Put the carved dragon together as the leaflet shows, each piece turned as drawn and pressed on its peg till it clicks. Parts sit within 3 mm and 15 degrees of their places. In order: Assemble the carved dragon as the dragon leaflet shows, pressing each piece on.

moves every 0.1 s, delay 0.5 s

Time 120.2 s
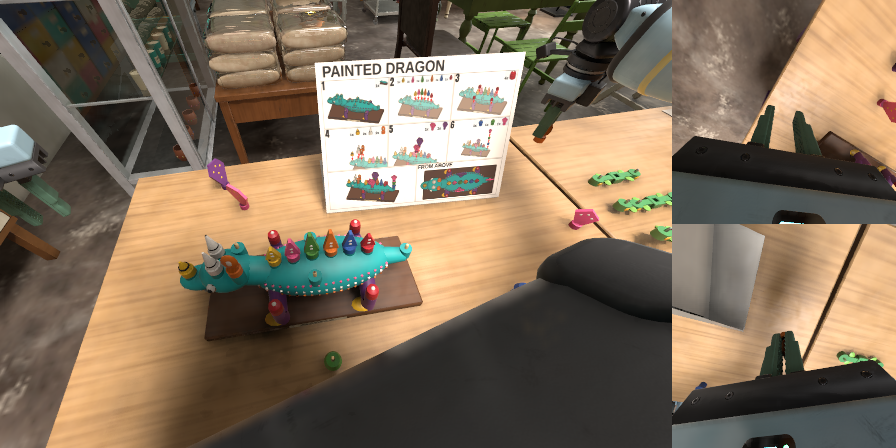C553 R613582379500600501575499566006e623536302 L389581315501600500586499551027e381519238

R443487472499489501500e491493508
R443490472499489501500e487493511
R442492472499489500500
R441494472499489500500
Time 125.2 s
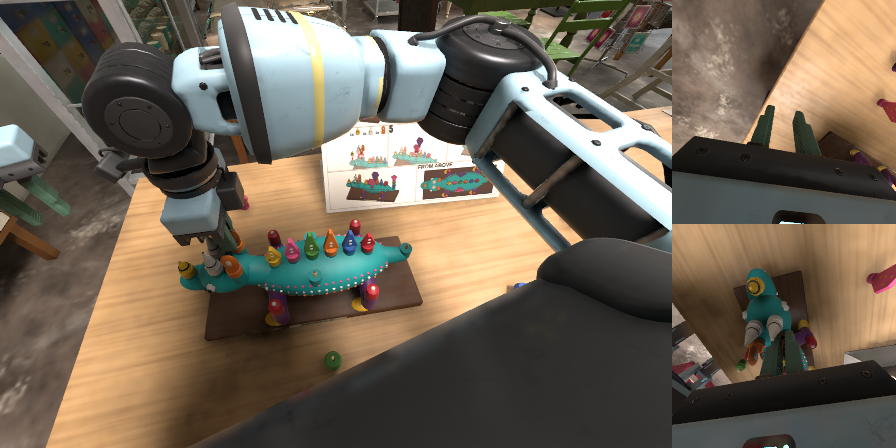C553 R461582304500600500485500599006e536532321 L389580315500600500587500549027e381519239

L526504517501538502500
R500499499 L526505517501538502500e515500516
R500489500 L527505518501538503500e516500515
R503478501 L527504518502538503500
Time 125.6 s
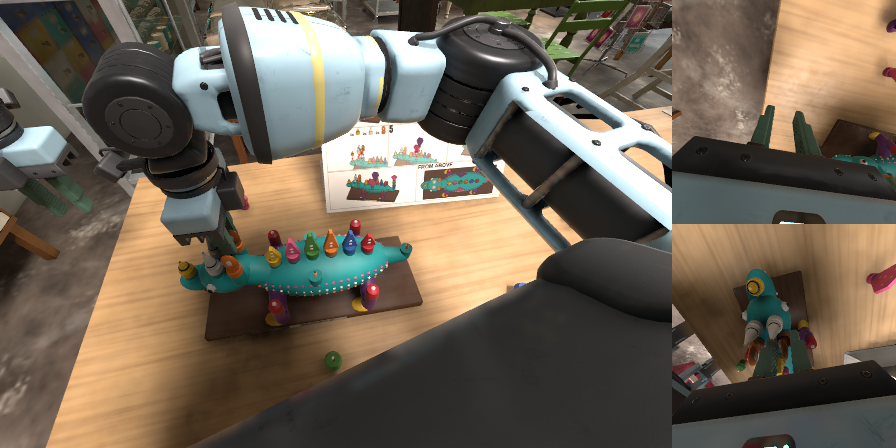C553 R461582304500600500485500599018e536532321 L396582320498600499599502515027e385520244

R514475502 L527505518502538502500
R529479504e527488507 L527505517502538501500
R545485508e543491510 L528505518502538501500
R556492510e554497510 L528506518503538501500
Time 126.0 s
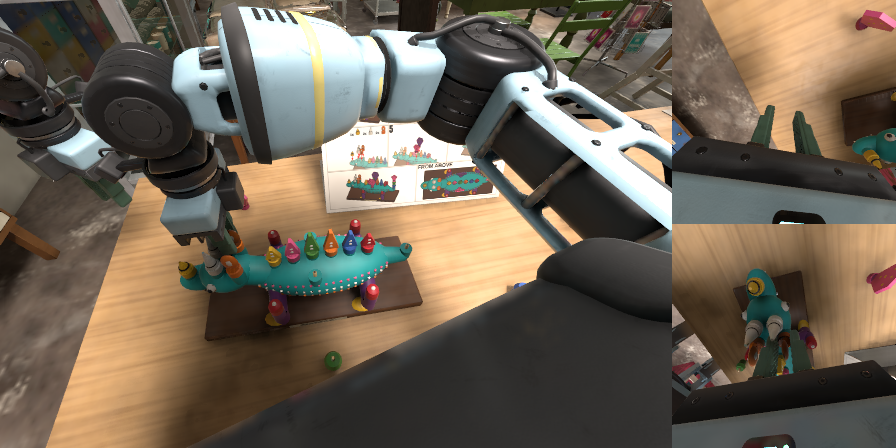C553 R461582304500600500485500599018e536531321 L409584328494600503587506452027e393522253

R561497510e560503508 L528506518503538500500
R562501509499500499500e561505503 L528507517503538500500
R562504510e563505498 L528507518503538500500
R562506510 L527510517503537500500
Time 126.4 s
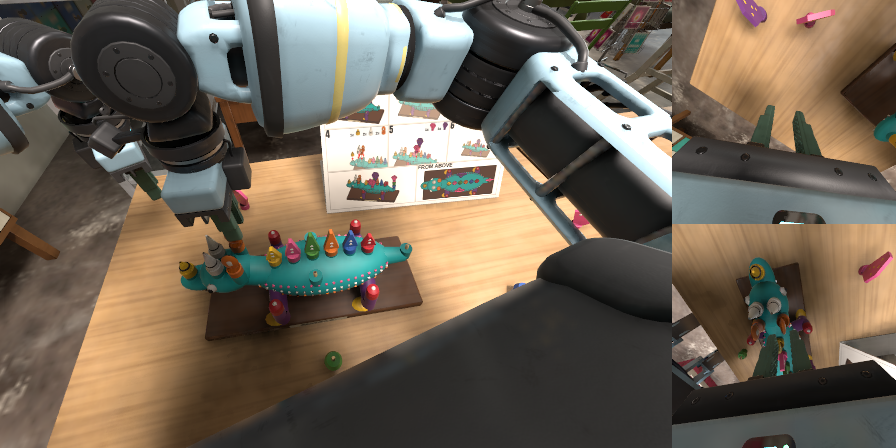C553 R470572306500600500485499599018e548526323 L421586336495600509546510412027e399525259

R562507510 L523510515503530499500
R561510510 L517513511502522500500
R560512510 L510511507501513500500
R556513509 L504509503
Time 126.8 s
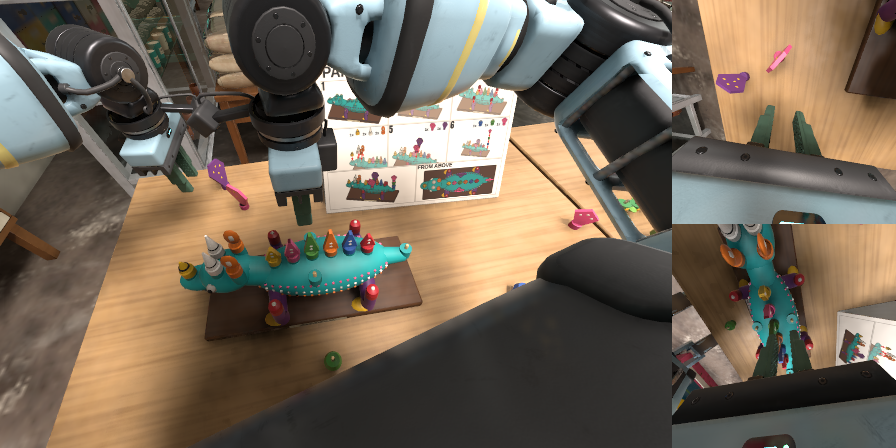C553 R496571310500600500485500599018e575528325 L434589344502599514491514401027e406529265

R545514507 L501506501
R530513504 L500504500
R515509502
hold
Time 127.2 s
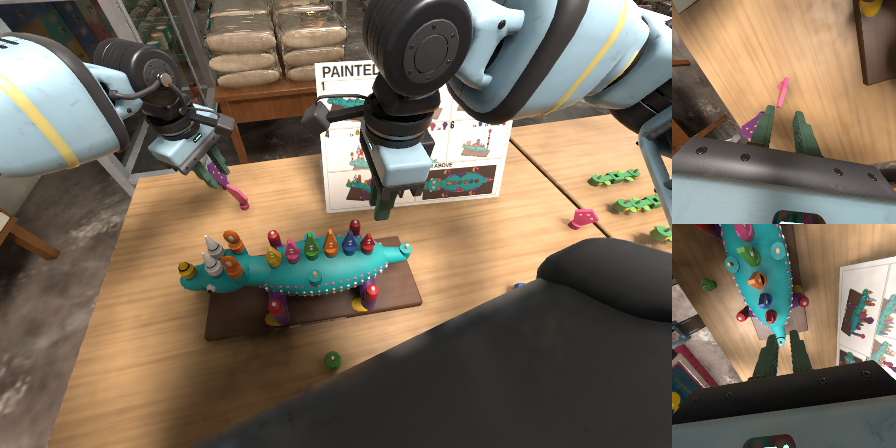C553 R520574314500600500485500599018e596532320 L442593349508599515454517413027e412534268

hold
hold
L501510502
L501521504
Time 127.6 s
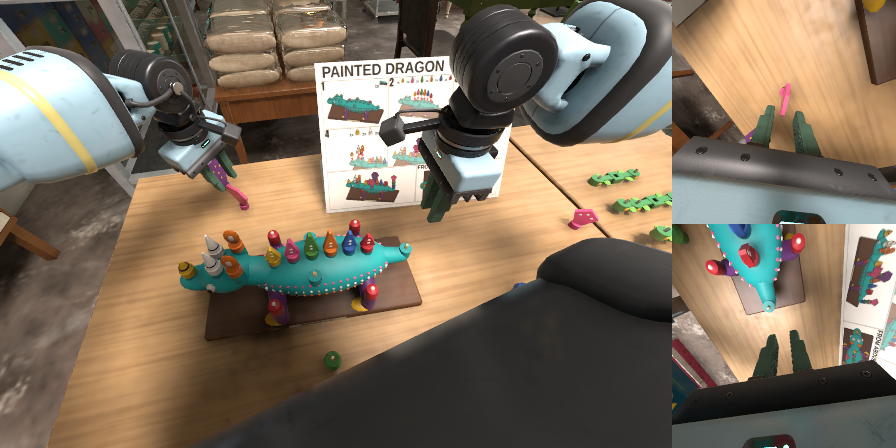C553 R540580317500600500485500599018e615537309 L443596350508599515451517415027e413535269

L502526504
L502523503
L502523503
L501523503
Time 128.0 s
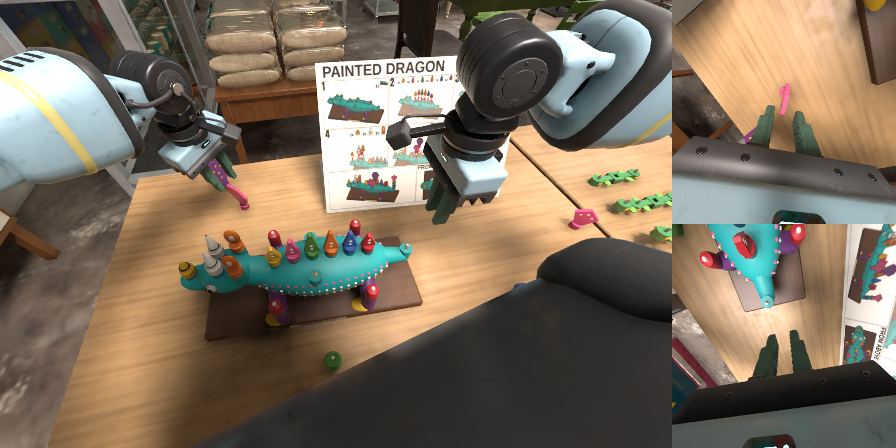C553 R541581317500600500485500599018e616537308 L443596350508599515451517414027e414536269

L501515503
L501507501500500500473
L500502500
L500501500
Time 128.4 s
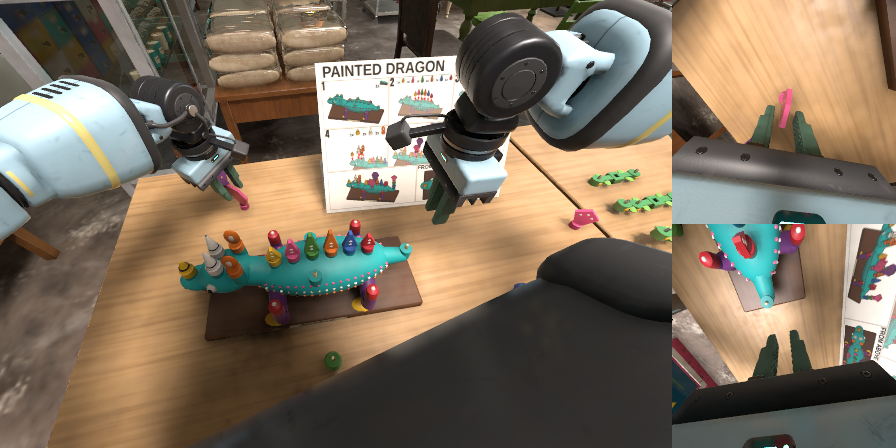C553 R541581317501600500485500599018e616537308 L444607352508599515451517414027e417543271

hold
L500498500
L501487498
L503473496500499500500
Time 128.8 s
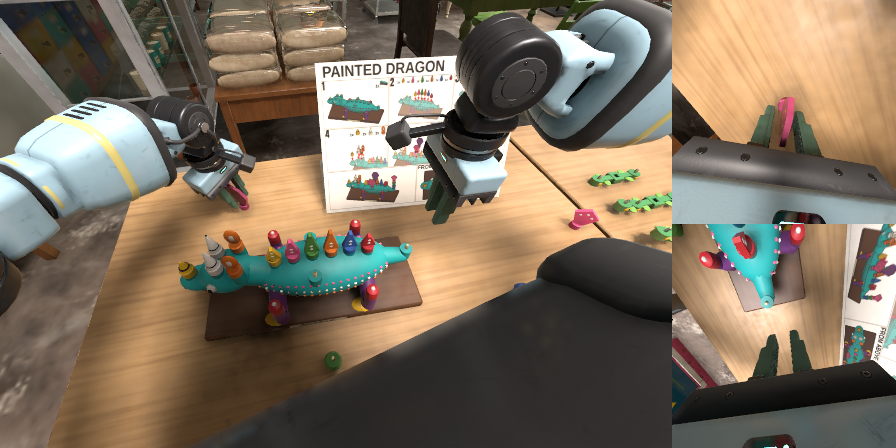C553 R541581317501600500485500599018e616537308 L444613352508599515451517415014e419545271

L510459488500496500500
L518452478500493500500
L524452470500490500500e482462488
Re502496500 L528457465499488499500e486463490
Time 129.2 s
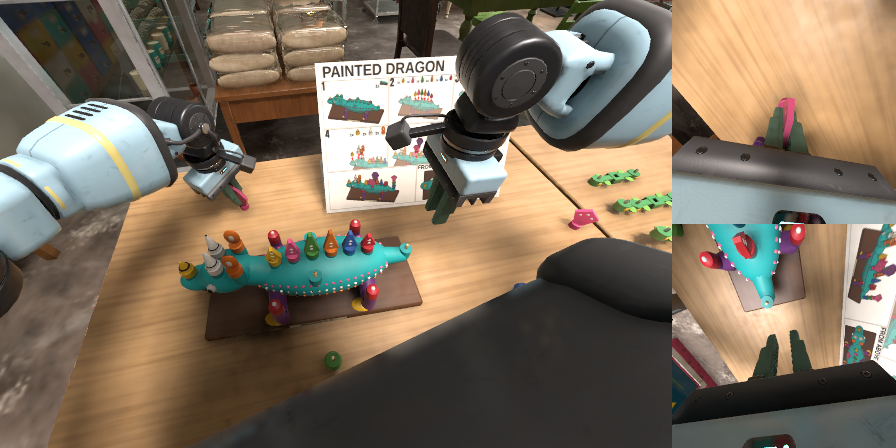C553 R541581317501600500485500599018e616537308 L444612352508599514451517414005e418544271

L531460461499487499500
L532463459499486500500
L533467457499486500500
L535470456499486500500
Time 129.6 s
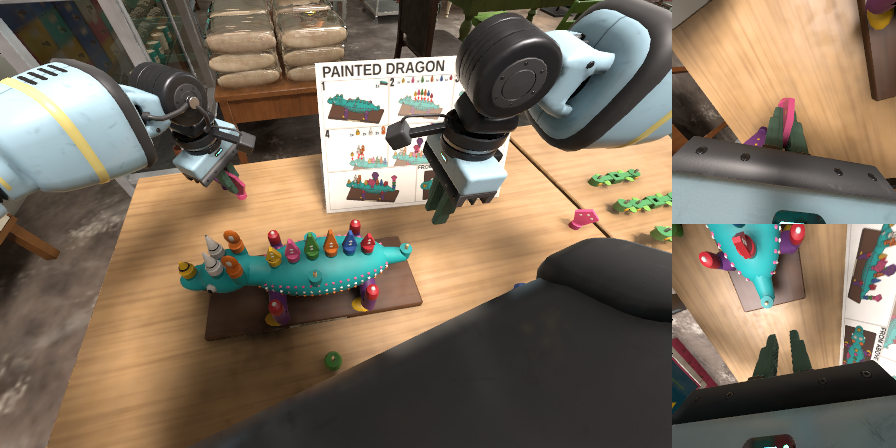C553 R541581317500600500485500599018e616537308 L449596347507599516456517412005e413535269

L536474455499485500500
L538478454499484499500e513472495
L538486453499484499500e517473496
L537494453499484500500
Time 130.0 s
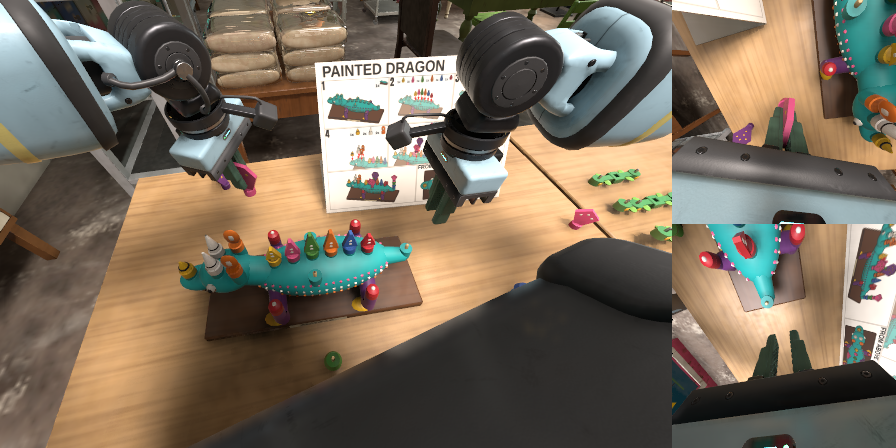C553 R541581317500600500485500599018e616536308 L463577329504598517476517404005e408517263

L530507462499487500500
L522519473500491500500
L512530485
L504532495499499499500
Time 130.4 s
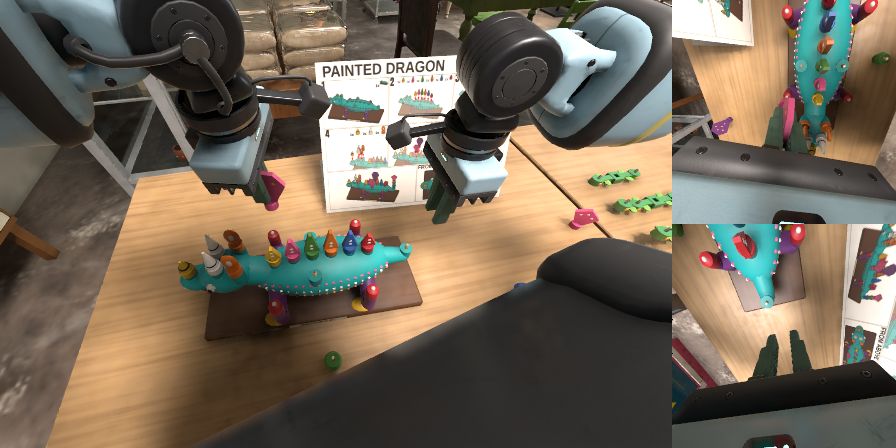C553 R541581317501600500485500599018e616536308 L479566309500599517499517401005e414505261

L500524499499499499500
L500513500
L500506500
L501504500
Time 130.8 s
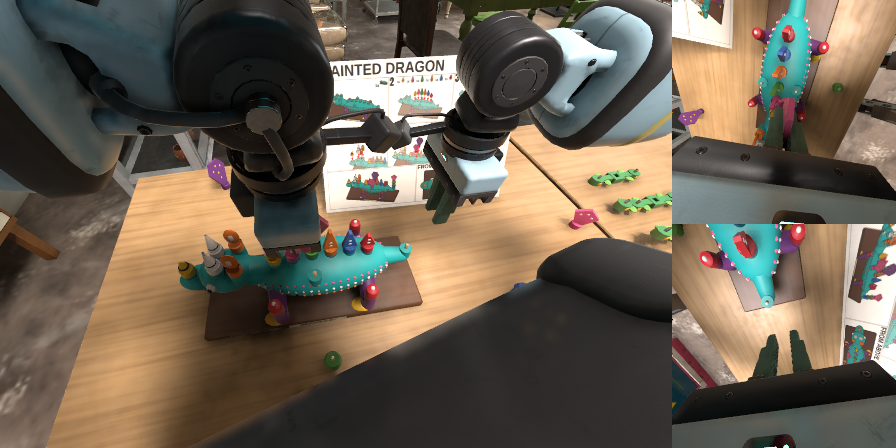C553 R541580317501600500485500599018e616536308 L491571295497598517515517403005e420503263

hold
L500501500
hold
hold
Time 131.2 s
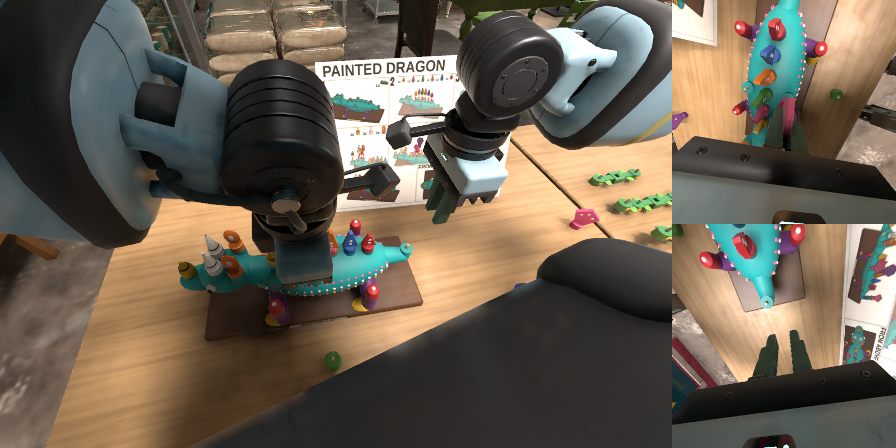C553 R541580317501600500485500599018e616536308 L491580294498599516517516403005e421507265

L499501501
L499502502500501500500
L500503501e501499500
L500504500e502498500
L500506500
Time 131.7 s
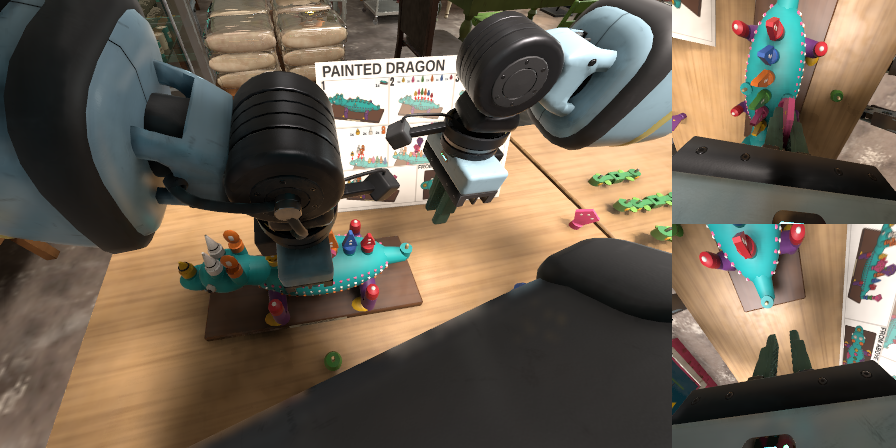C553 R541580317501600500485500599018e616536308 L491581294497599516517516403005e421507265

L500509500
L500512500
L500512500
L500509500
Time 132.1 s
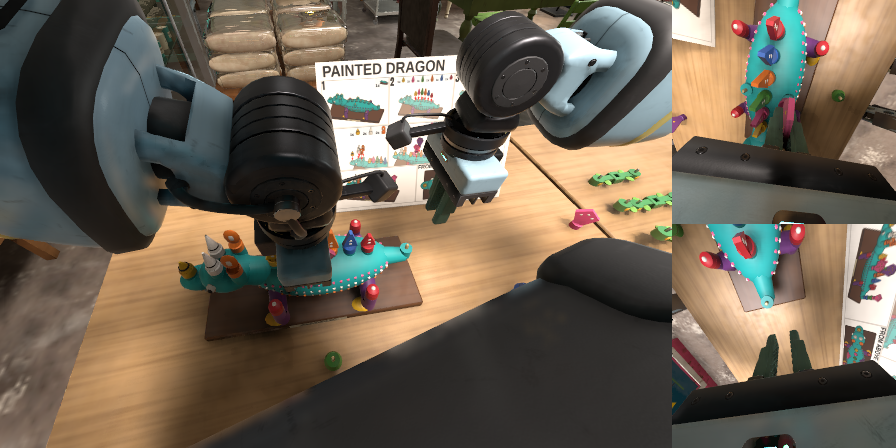C553 R541581317501600500485500599018e616536308 L491582295498599516516516403005e421507265

L500507500
L500504500
L500500500
hold
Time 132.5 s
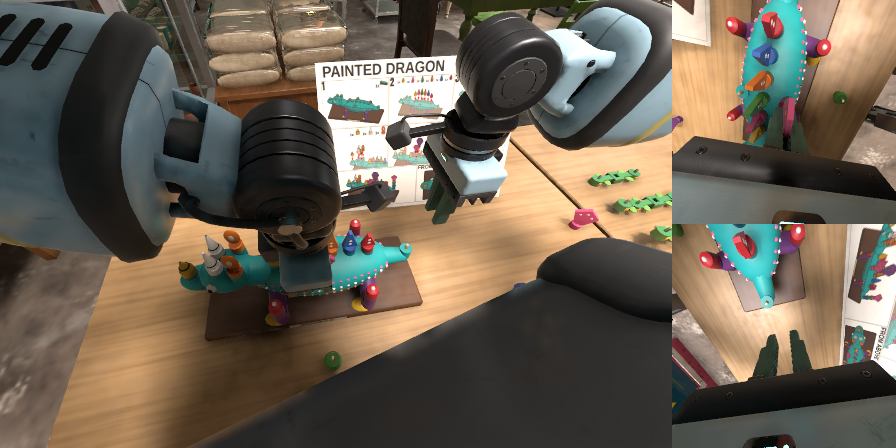C553 R541581317501600500485500599018e616536309 L491586295497599517516517403005e421508266

hold
L500500500500500499512
hold
hold
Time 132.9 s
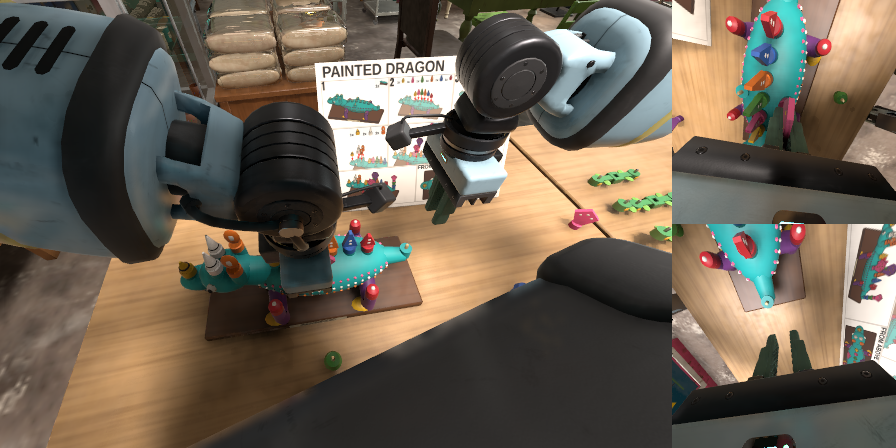C553 R541581317501600500485500599018e616536308 L491585295497599517516517403005e421508266

hold
L500497500
L501485498
L501472496
L501464493
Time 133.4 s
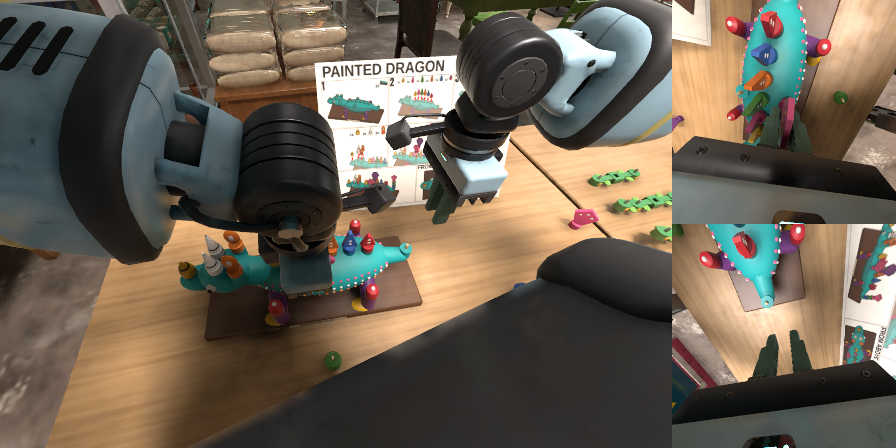C553 R541581317501600500485500599018e616536308 L491585295497599517516517403018e421508266

L500462494
L493472503
L483484513e490495492
L470493527
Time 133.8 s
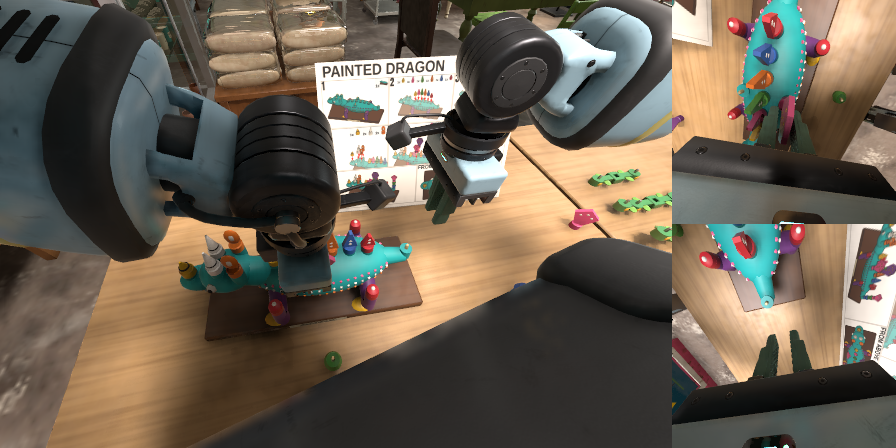C553 R541581317501600500485500599018e616536308 L491581294498599517516517403017e420506264

L460497537
L455501541
L456505541
L466510532500500501500e489511499
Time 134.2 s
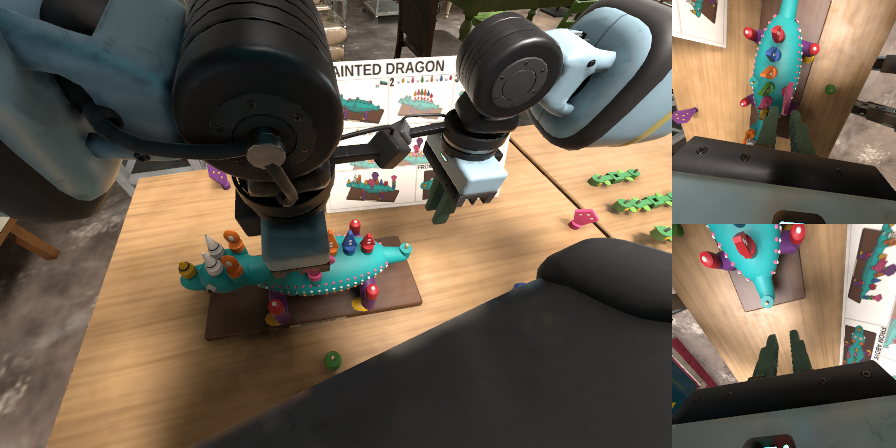C553 R541581317500600500485500599018e616536308 L490568293498599517516517403017e418501261

L479512520
R501500500 L490508510
L497503503
hold
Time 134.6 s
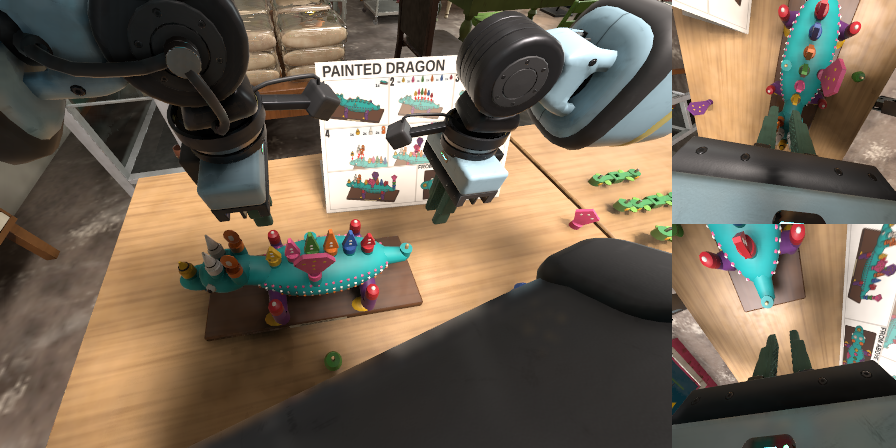C553 R541580317500600500485500599018e616536308 L472566309498599516516516403017e408507258

hold
B500500496
B501500484
B501501467
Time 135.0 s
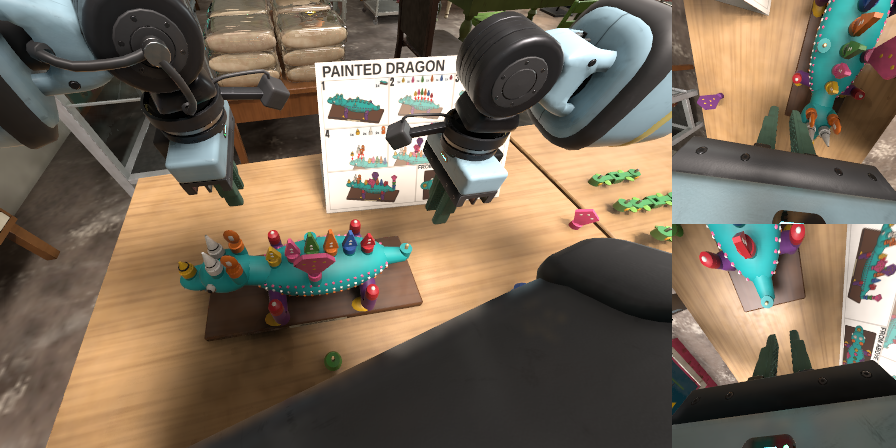C553 R541581317501600500485500599018e616536308 L464570317498599516516516403017e406509258

B502502451
B503502440
B503502435
B503501435
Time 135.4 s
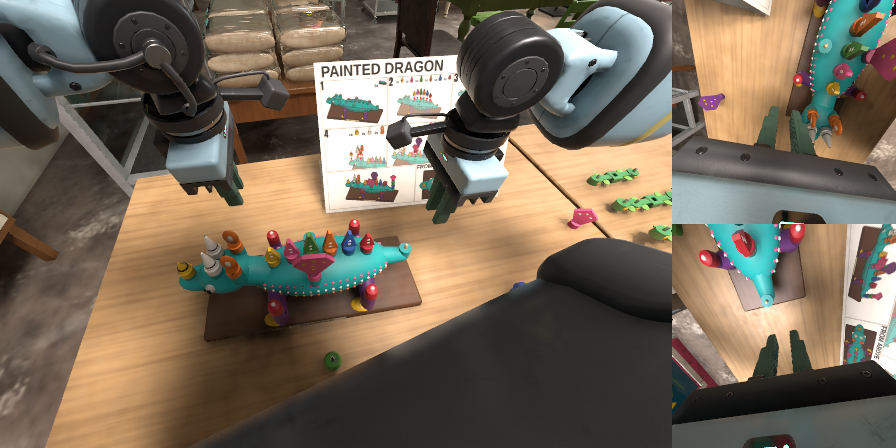C553 R541580317501600500485500599018e616536308 L464570317498599516516517403017e406509259

B502501441
B502501451
B501501466
B501501483
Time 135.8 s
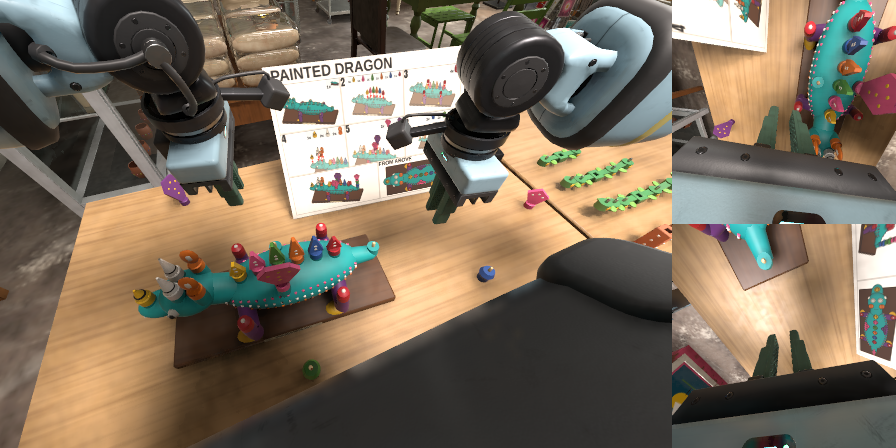C553 R541580317501600500485500599018e616536308 L464570317497599516516516403017e406509258

hold
hold
hold
hold
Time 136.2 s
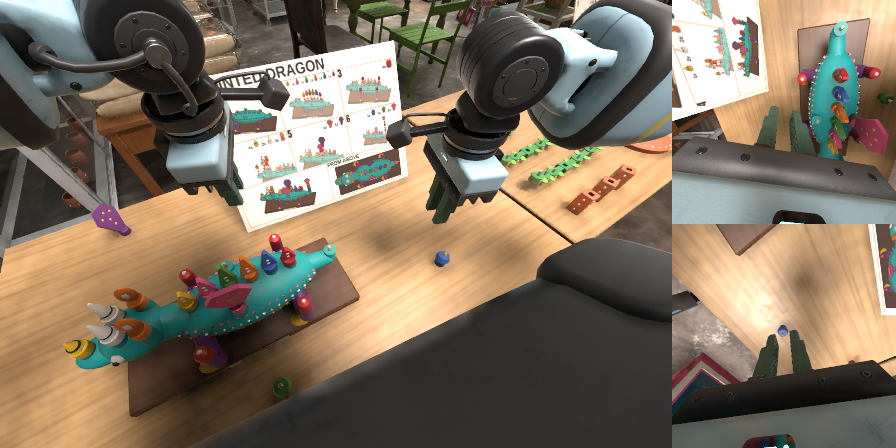C553 R541580317500600500485500599018e615536310 L464570317497599516516516403017e405509257

R504510499500499500524 L487503501499494500509
R509521499500498500500 L472506503497486499500
R514532499500497500500 L458509505495479498500
R517539499500497501500 L448510506494475498500
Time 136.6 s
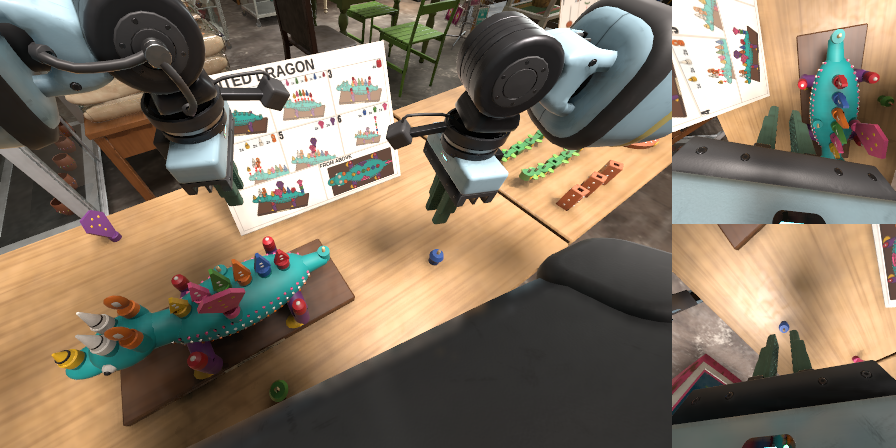C553 R541580317500600500485500599018e616536308 L464570317497599516516516403017e406509259

R516538499500497501500 L443512507495472497500
R512531499 L442512507495471497500e482508488
R506521499500499500500 L441513507495470496500
R501512500 L442513508495471496500
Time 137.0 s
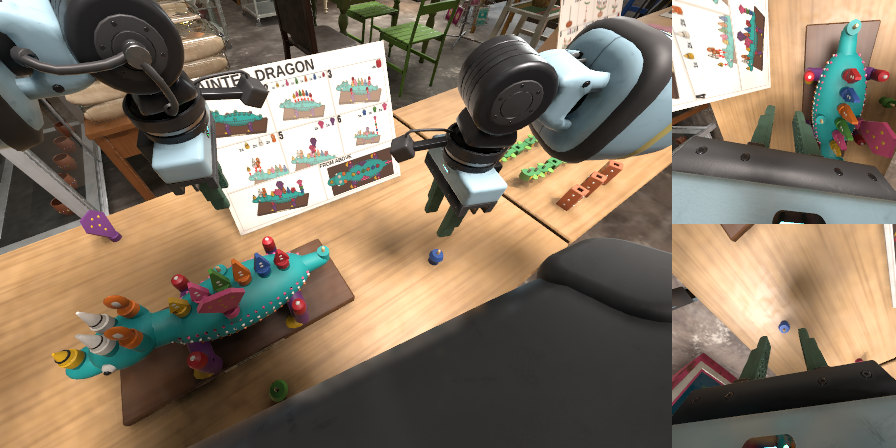C553 R544589317501600500482500598042e620539305 L453573318496599512534512407026e402511256

R500506500 L442514508496471495500
R500503500 L443514508497471495500
L443515508497471495500
L443516509498471494500
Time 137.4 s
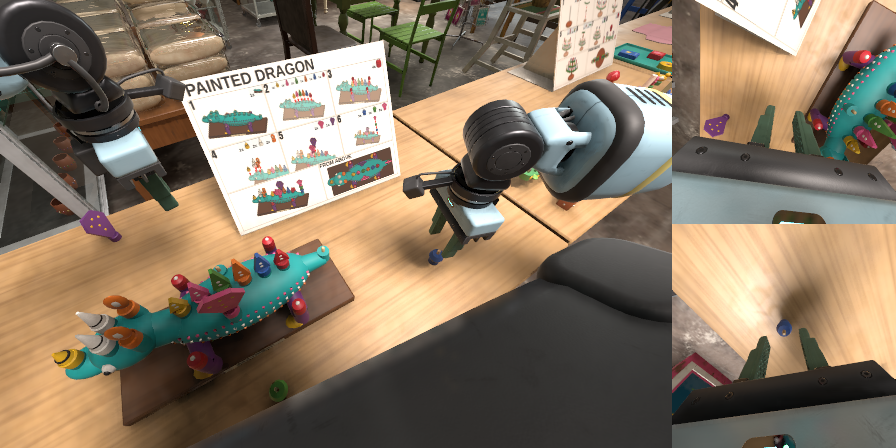C553 R550603316500600500479500598042e625544301 L428578321498600502571503429026e393516251

L445516509499472494500
L448517509499473495500
L460517508500479496500
L474516506500485497500
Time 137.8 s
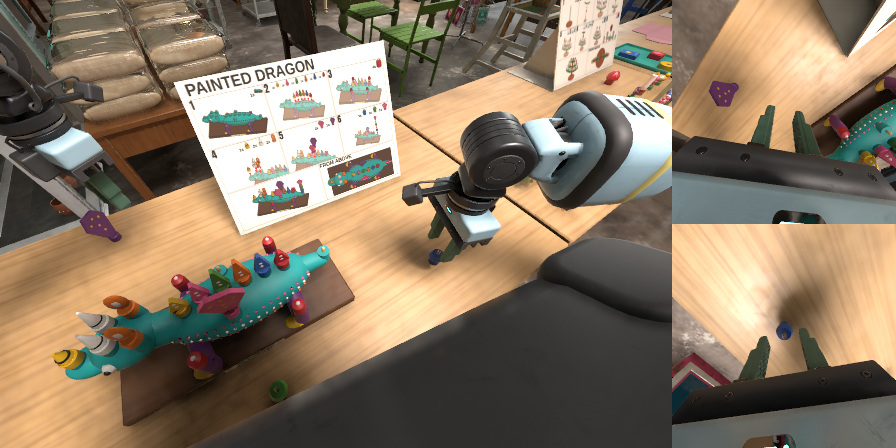C553 R550604316500600500479500598042e625544301 L402584324507600498594493467026e389523249

L488513504
L498510502501498500500
L501506501
L500503500
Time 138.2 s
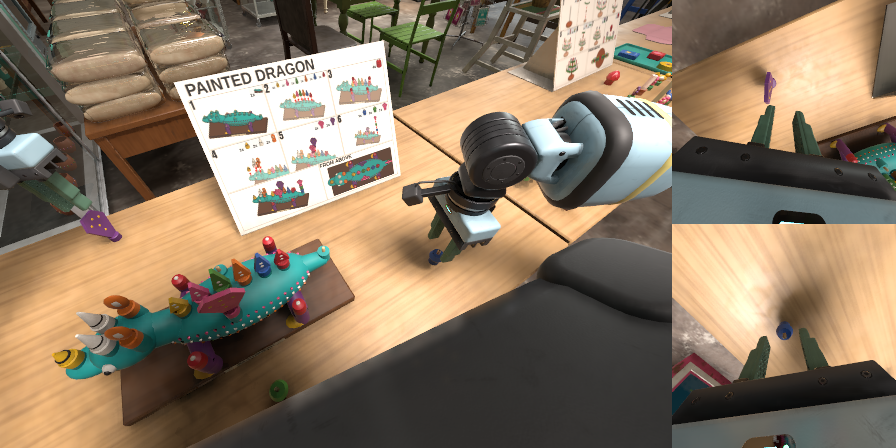C553 R550604316500600500479500598042e625544301 L382590327515599500599485502026e389530251

hold
hold
hold
L502510500
